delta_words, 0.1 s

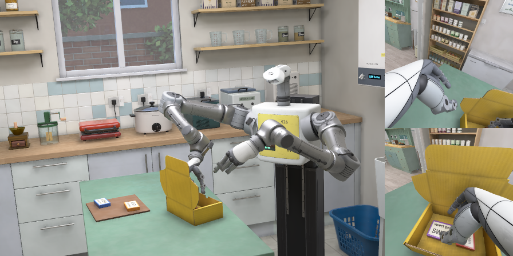R -22 613 1822, 28 85 -45, -87 3 -50, 30, tips 13 18 134, 16 82 136, 7 47 80, -11 44 71. L 73 467 1643, -63 67 40, 54 0 84, 19, tips 14 -26 134, 16 -74 135, 7 -47 80, -11 -43 72. Base. Camera 713, -1 19 98, 100 6 0

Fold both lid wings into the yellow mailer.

R left 14 up 28 away 46 tipnear 3 ccw 2 tipright 4 close 11t501507500i500492500m500500500r500500500 L left 1 away 1 tipaway 0 close 9t500496499i500507499m500500500r500500500 B500500500
